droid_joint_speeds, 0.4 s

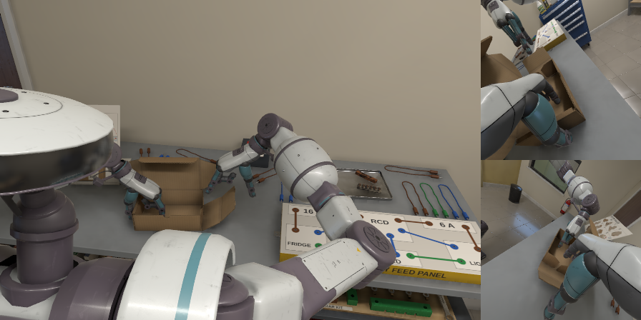R joints 82 38 -50 84 99 -85 -61, 745 -148 989, -1 7 -100, -13 99 7, 84, tips 22 -13 152, 21 128 153, 9 55 93. L joints 91 46 -80 95 96 -58 -41, 704 126 886, 0 5 -100, -15 99 5, 48, tips 21 -11 153, 21 -105 155, 9 -54 93. Torso joints 481. Base. Camera -223 -279 1711, 85 9 -53, 12 -99 3

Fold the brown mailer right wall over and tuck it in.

[0.02, 0.01, 0.00, -0.01, -0.02, -0.03, -0.01, 0.37, 0.000, 0.019, 0.002, 0.000, -0.023, 0.003, 0.000, 0.000, 0.000, 0.00, 0.00, 0.00, 0.00, 0.00, 0.00, 0.00, 0.55, 0.000, 0.000, 0.000, 0.000, 0.000, 0.000, 0.000, 0.000, 0.000, 0.000, 0.000, 0.000, 0.000]
